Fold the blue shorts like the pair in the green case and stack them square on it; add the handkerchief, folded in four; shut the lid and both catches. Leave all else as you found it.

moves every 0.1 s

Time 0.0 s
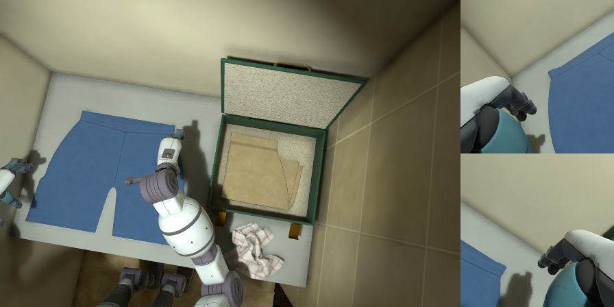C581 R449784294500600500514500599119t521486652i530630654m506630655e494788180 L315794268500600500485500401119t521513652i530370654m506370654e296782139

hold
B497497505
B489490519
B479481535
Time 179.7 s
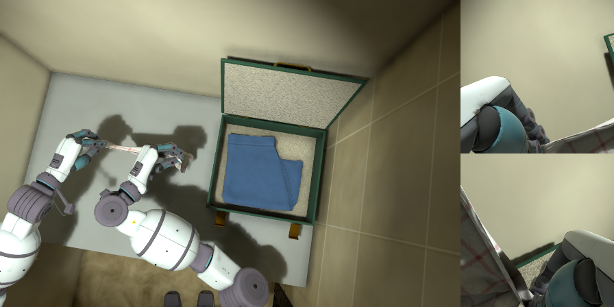C581 R457749288566571524513457590000t520548654i530565656m505561655e510752189 L399751297540582541487549414000t518446653i531439654m505438654e316752158

hold
hold
hold
hold
hold
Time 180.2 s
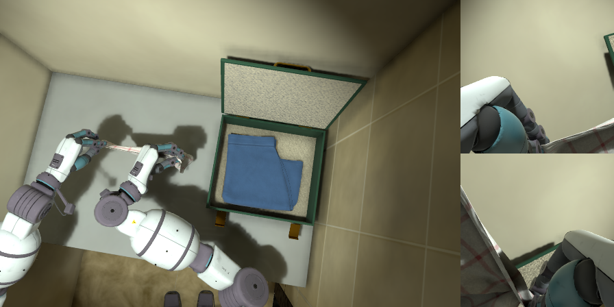C581 R457749288566572524513457590000t520548654i530565656m505561655e510752189 L399751297540582541487549414000t518446653i531439654m505438654e316752158

hold
hold
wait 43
R498501495 L497500495501501499500
R495501488502501500500 L495501488
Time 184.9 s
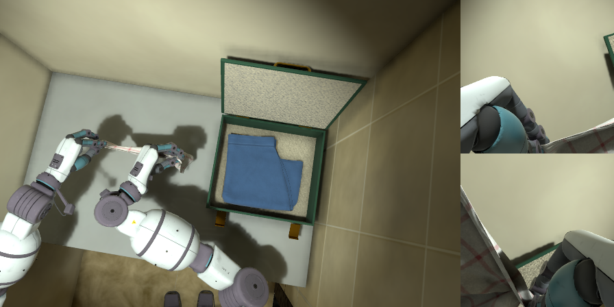C581 R457749288565572524513457590000t520548654i530565656m505561655e510753189 L399751296541582541487550414000t518446653i531439654m505438654e316752157

R492503480503501499500e502506495 L492502480502500500500
R490503476504500499500 L490502475502500500500
R490505474505500500500e498516486 L490505473502501499500
R490507474505500500500e493524480 L491506474502501499500
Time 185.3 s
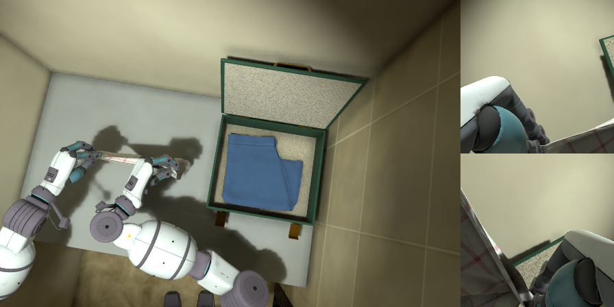C581 R454750280566570528513453587000t520548654i530565656m505561655e510757185 L395752288541581543487552415000t518446653i531439654m505438654e310754148

R491510474504500500500e497521482 L491509475502500499500
R492512476504499500500e505511489 L492511477
R495515483504499500500e508506492 L494514483501500500500
R498519492503500501500e506506492 L497517491501501500500
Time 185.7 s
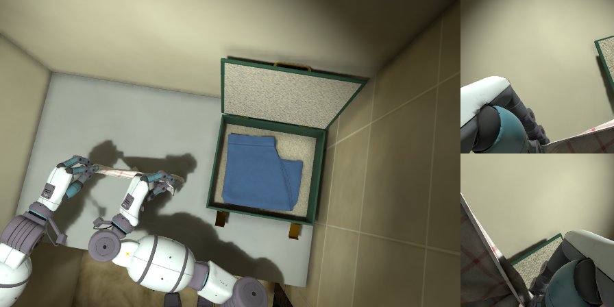C581 R450754269565569533513447584000t520548654i530565656m505561655e511763179 L392756278542579545488554417000t518446653i531439654m505438654e306757137

R501521505 L500520505
R503519517500501499500 L502518518
R503518523 L504516524
R504518524 L504517523
